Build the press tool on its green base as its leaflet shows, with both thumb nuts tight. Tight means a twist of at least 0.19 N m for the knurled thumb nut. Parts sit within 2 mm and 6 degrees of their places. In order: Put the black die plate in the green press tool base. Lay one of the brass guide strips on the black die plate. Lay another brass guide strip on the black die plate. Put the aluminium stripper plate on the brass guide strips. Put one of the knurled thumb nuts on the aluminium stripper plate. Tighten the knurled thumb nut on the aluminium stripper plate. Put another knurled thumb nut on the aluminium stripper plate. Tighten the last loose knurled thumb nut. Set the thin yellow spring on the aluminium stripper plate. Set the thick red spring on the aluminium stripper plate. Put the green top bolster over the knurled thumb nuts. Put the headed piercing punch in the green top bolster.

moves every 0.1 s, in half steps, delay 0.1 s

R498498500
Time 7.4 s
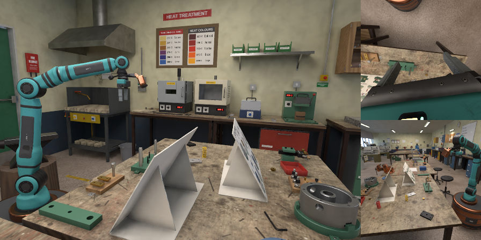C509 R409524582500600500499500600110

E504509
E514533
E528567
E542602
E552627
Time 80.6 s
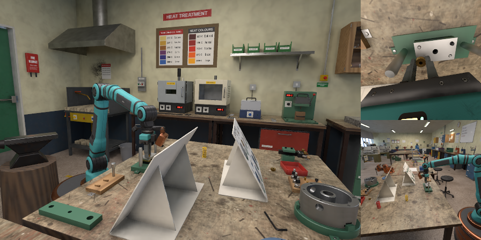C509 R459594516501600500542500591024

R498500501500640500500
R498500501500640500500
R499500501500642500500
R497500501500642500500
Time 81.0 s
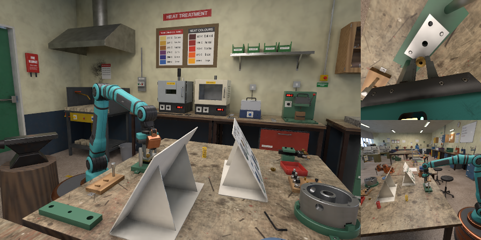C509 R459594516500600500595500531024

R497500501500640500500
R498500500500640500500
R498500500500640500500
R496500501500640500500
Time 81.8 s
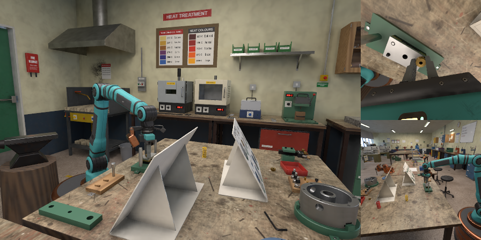C509 R459594516501600500525499403024

R497500503500642500500
R496500502502632500500
R496500503502594500500
R496500501500550500500
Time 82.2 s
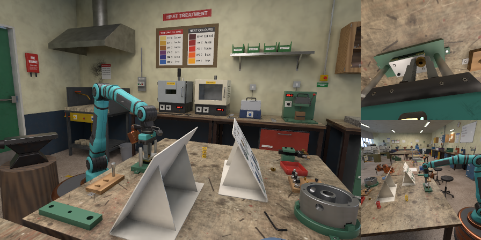C509 R459594516501600500457500410024

R497500502
hold
hold
R497500502500502500510
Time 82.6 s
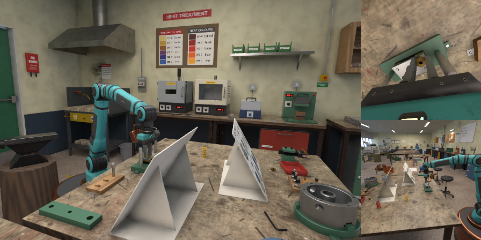C509 R459594516501600500445500416024

R497500502500502500508
hold
hold
R499496503498492501500
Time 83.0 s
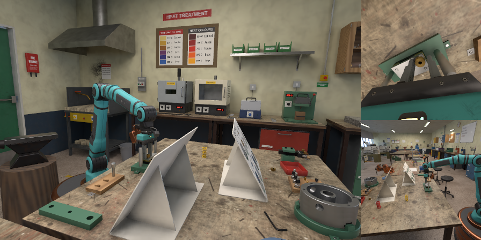C509 R458595516501600500445500417032

R499496503498454501500
R499496503498408501500
R499498503500374500500
R499498503500360500500
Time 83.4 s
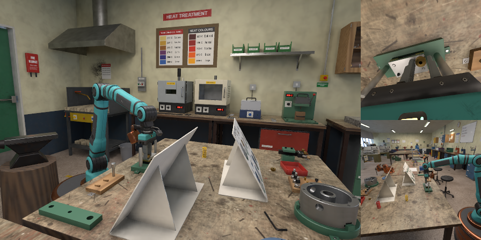C509 R458595516501600499483500401032

R498498502500358500500
R500496502498358500500
R500496502498358501500
R499496502497358501500
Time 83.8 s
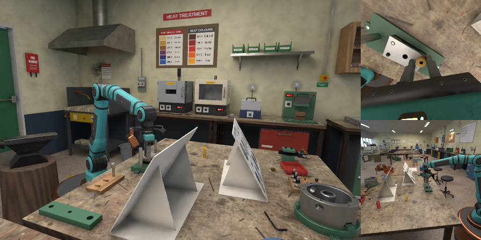C509 R458595516501600500561500421032

R499496502499358502500
R498496501500358500500
R499496503500358500500
R499496502500358500500
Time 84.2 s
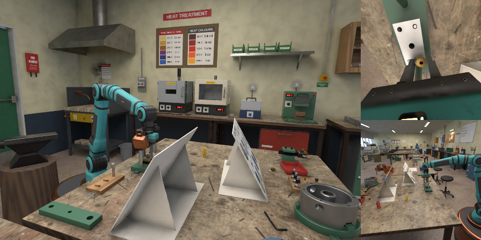C509 R458595516500600500600500493032

R498496502498358500500
R500496502498358500500
R499498502498358499500
R499498502500358500500
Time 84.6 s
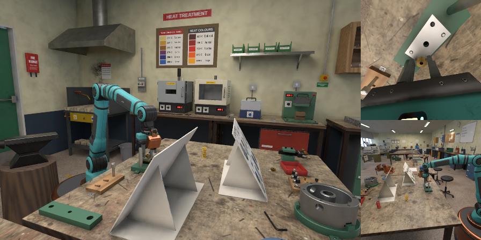C509 R459594516500600499572500569032

R499498501500358500500
R499496503500358500500
R499496503500358500500
R498496502500358500500
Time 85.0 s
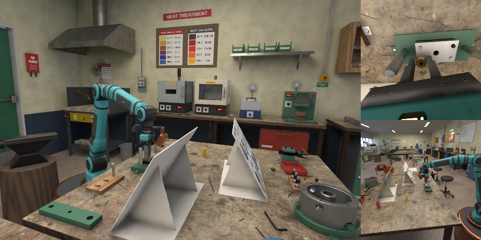C509 R459594516500600499497501600032

R498496502500358500500
R500496502500358500500
R499496502499358502500
R500496503499358502500
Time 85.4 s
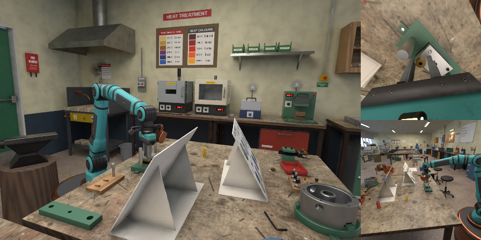C509 R458594516501600500424501565032

R500496503498358501500
R499496503500358500500
R499496502500358500500
R498498502500366500500
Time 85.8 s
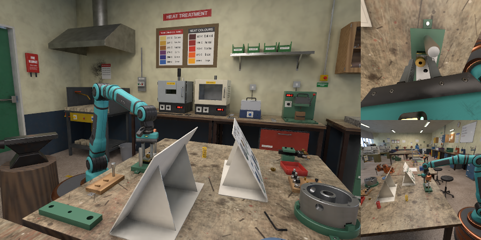C509 R458594516501600500401501487032

R500498502500406502500
R499498502499450502500
hold
R499496502500498500468
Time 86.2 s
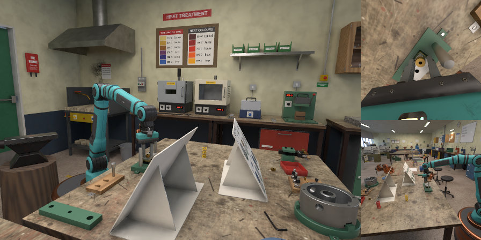C509 R459594516500600500415500447032

hold
hold
hold
R498496503498508499500
R498496503498546499500
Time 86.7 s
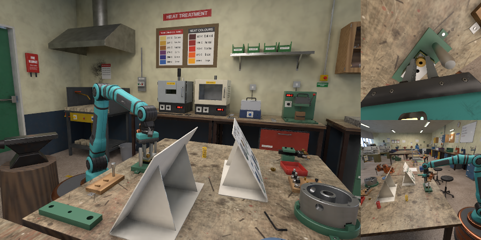C509 R459594516500600500415500448024

R496496502500592500500
R497496501500628500500
R497496501501640498500
R498496502500644498500
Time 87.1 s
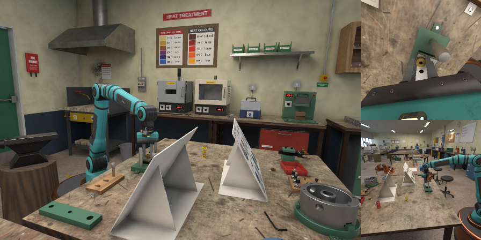C509 R459594516500600499400500496024

R496496502500644498500
R496496501500644500500
R496496502502644499500
R497496503502644499500
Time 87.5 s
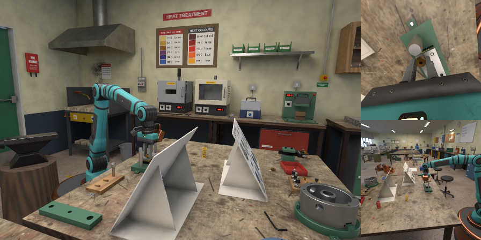C509 R459594516500600500430500571024

R496496502500644500500
R496496503500644500500
R498496501500644500500
R496496502500644500500
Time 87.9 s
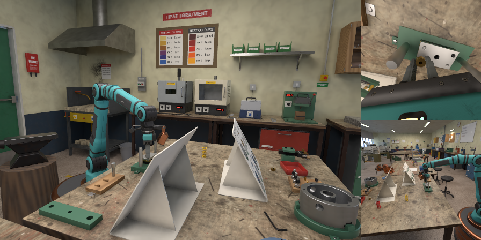C509 R459594516501600500495500600024

R496496503500644500500
R496496501500644500500
R497496502500644500500
R497496503500644500500
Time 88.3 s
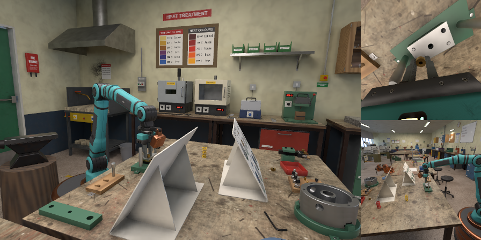C509 R459594516501600500578500563024

R496496502500644500500
R497496503502644501500
R498496502502644500500
R496496502502644500500
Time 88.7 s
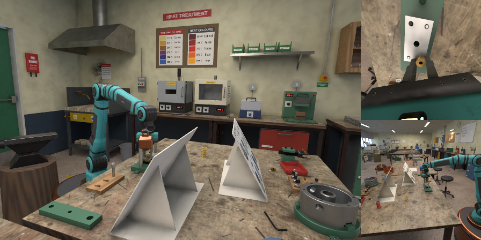C509 R459594516500600500599499484024

R497496503500644500500
R496496502500644500500
R497496503500644500500
R497496503500644500500
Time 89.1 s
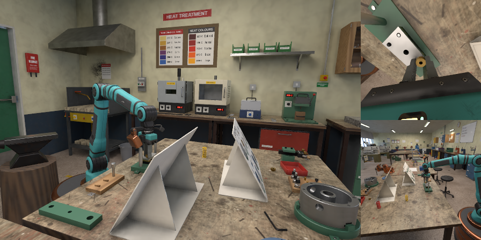C509 R459594516501600500554499416024

R496496503500644500500
R498496501500644500500
R498496502500636500500
R496496503502596500500
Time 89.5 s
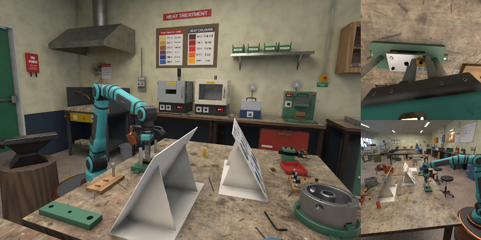C509 R459594516500600499474499403024

R496496501502552499500
R497496502
hold
hold
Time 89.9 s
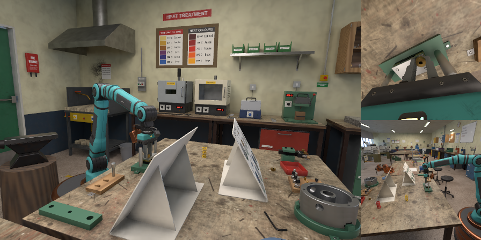C509 R459595516501600500445500416024

R497496502500500500510
R497496502500500500508
hold
hold
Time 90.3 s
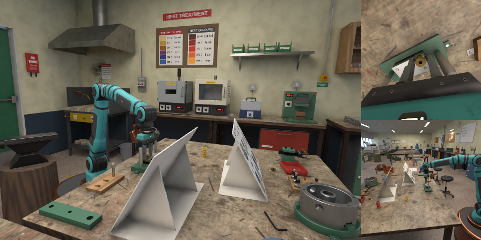C509 R458594516501600500445500417032

R501498502500494500500
R499498503498454501500
R499498503498410501500
R499496503498374501500
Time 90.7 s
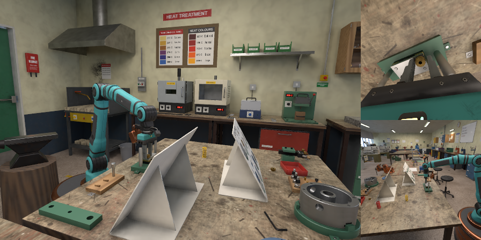C509 R458594516500600500456500410032

R499496503500360500500
R498496502500358500500
R498498502500358500500
R500498502498358500500
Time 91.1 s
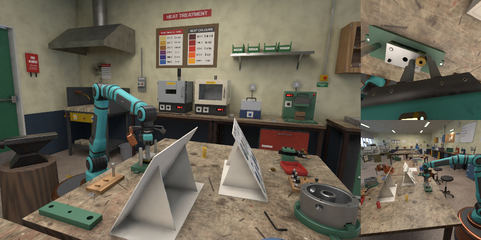C509 R458594516500600500544500410032

R499498502498358499500
R500496503498358499500
R500496503498358501500
R499496503498358501500
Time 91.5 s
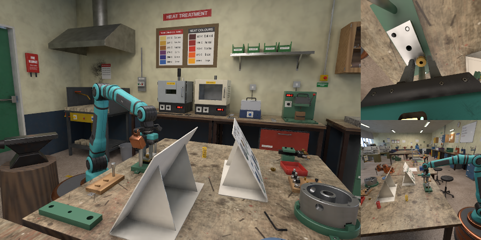C509 R459594516500600500596500472032

R499498502498358501500
R498498502500358500500
R498498502500358500500
R499496502500358500500
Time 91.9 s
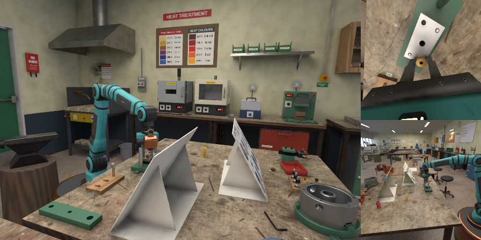C509 R459595516500600500585500552032

R499496502500358500500
R500496503500358500500
R499498503500358500500
R499498503500358500500
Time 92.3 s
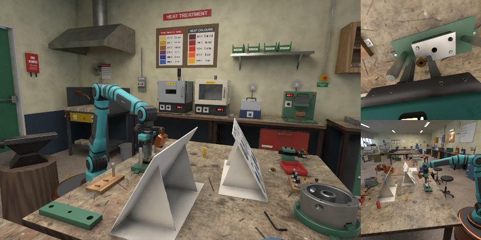C509 R459594516500600500528500596032

R498498502500358500500
R498496502500358500500
R500496502500358500500
R499496502500358500500
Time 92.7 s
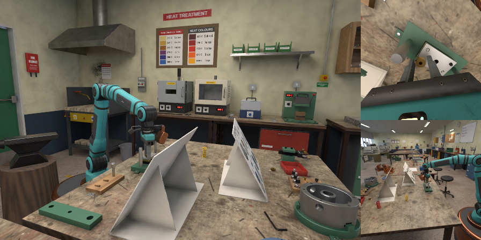C509 R459594516500600500448500585032

R499498502500358500500
R498498501500358500500
R499498503498358501500
R499496502498358501500
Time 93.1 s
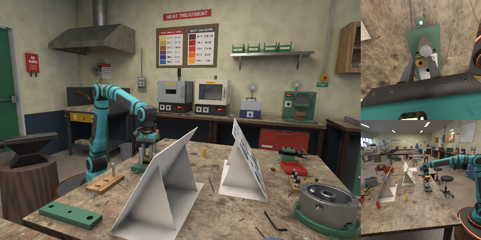C509 R458595516501600500400501508032

R500496504498366500500
R500496502500404500500
hold
hold
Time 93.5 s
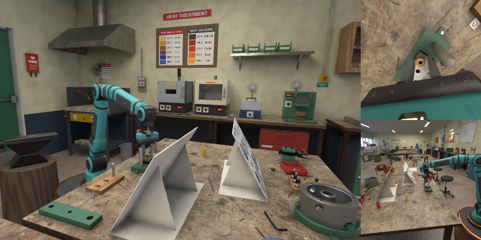C509 R459594516501600500414501448032

R499498502499498502468
hold
hold
hold
R496498502500508500500
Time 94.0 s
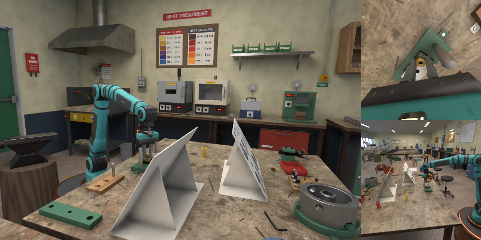C509 R459594516500600500415500447024

R496498502500546500500
R496498502500592500500
R496498503500628500500
R497498501500640500500
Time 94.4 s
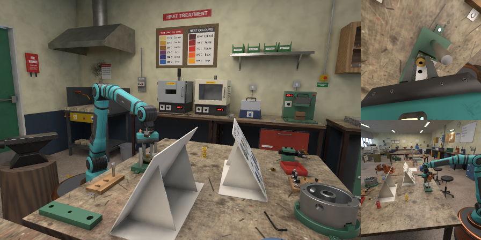C509 R459594516500600500403500476024

R498498502500642500500
R498498502500644498500
R497498503499644498500
R496498502501644497500
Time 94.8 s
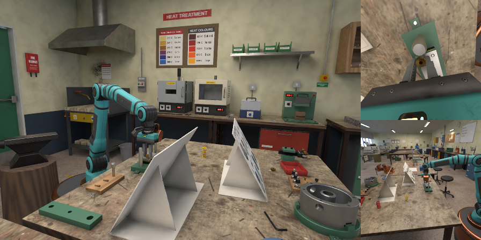C509 R459594516500600499423500564024

R497498503502644499500
R496498502501644498500
R496498503500644500500
R498498501500644500500
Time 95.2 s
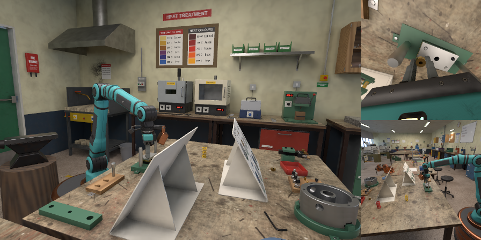C509 R459595516501600500495500600024

R498498502500644500500
R496498503500644500500
R496498501500644500500
R497498502500644500500
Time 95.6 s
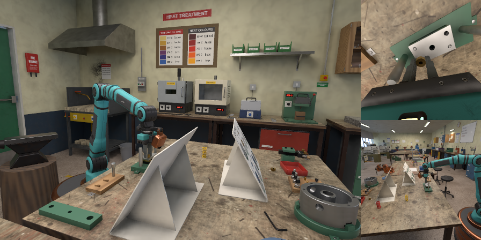C509 R459595516501600499563500577024

R497498503500644500500
R496498502502644501500
R497498503503644499500
R498498502502644498500
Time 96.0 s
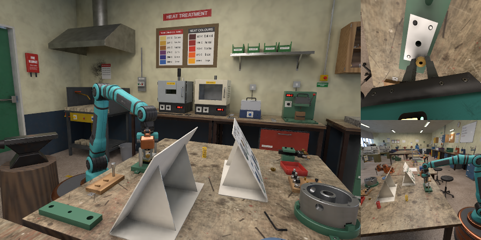C509 R459595516501600500600499494024

R496498502500642500500
R497498503500642500500
R496498502501644502500
R497498503501644502500
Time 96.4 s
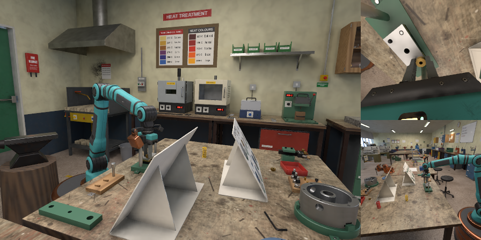C509 R459595516501600500571499430024

R496498502502644501500
R496498503502644501500
R498498501502644501500
R498498502502636500500
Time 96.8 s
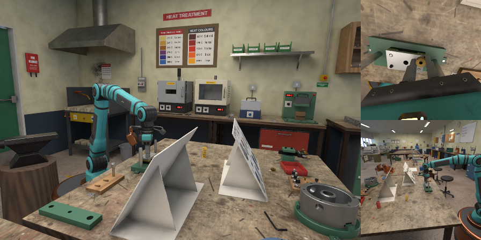C509 R459595516501600499484499401024

R496498503500596500500
R497498503500552500500
hold
hold
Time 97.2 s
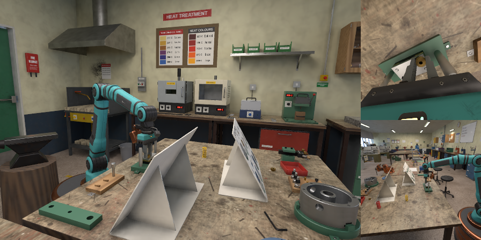C509 R459595516501600499446500416024

hold
R497498502500500500510
R497498502500500500508
hold
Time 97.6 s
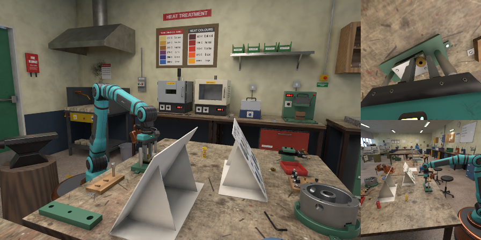C509 R458595516501600499445500416034

hold
R499496503500494500500
R499496503500454500500
R499496503500410500500
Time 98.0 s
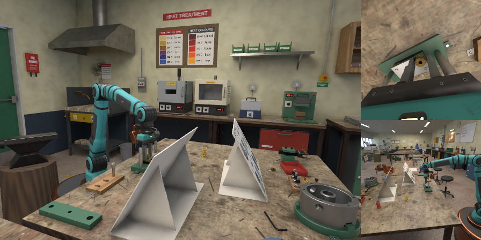C509 R458595516500600499446500416032

R499496503500374500500
R499498503498362501500
R498498502498358500500
R500498502498358500500
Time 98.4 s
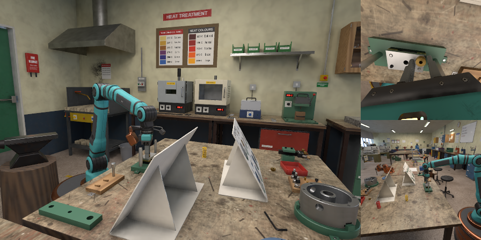C509 R458595516501600500513500401032

R500496502500358500500
R499496502499358502500
R499496502499358502500
R500498503497358500500
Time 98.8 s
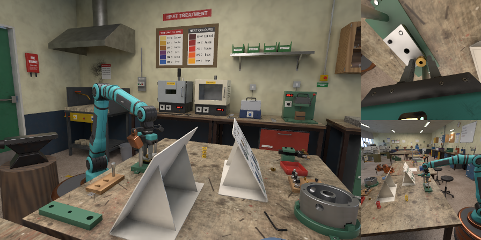C509 R459595516500600500588500452032

R499498503499358498500
R499498502500358500500
R498496502500358500500
R500496502498358500500
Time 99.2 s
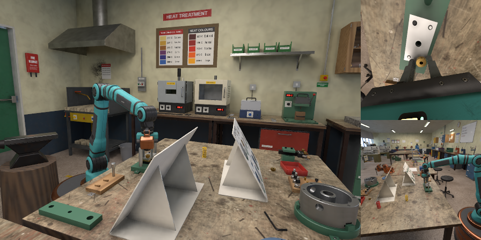C509 R459595516500600500594500533032

R499496502498358499500
R498496503498358499500
R499498501500358500500
R498498501500358500500
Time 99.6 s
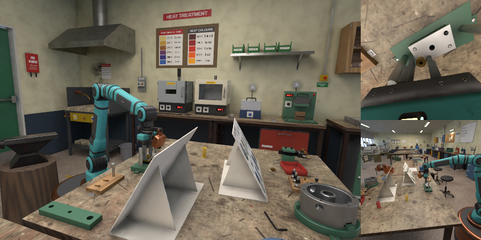C509 R459595516500600499548500588032

R498498501500358500500
R498496502500358500500
R500496502500358500500
R500496502500358502500
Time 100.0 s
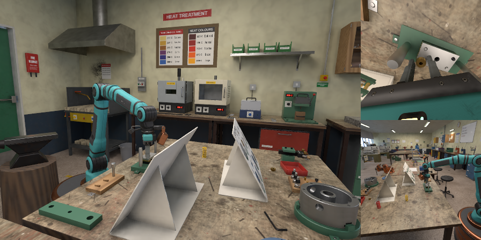C509 R458595516501600500457500590032

R499498502499358502500
R498498503499358502500
R500498503500358500500
R499496503500358500500
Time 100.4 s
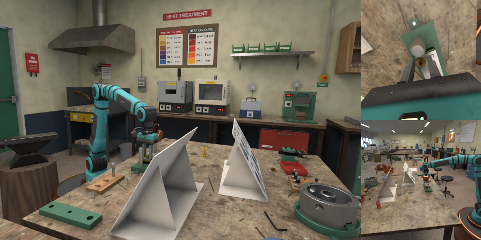C509 R458595516500600500408500539032

R501498502500358500500
R498498502500366500500
R500498502500404500500
hold
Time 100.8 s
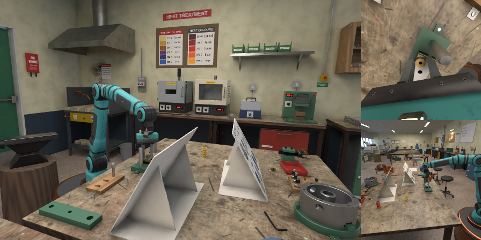C509 R458595516501600500411501454032

hold
R498496503497498501468
hold
hold
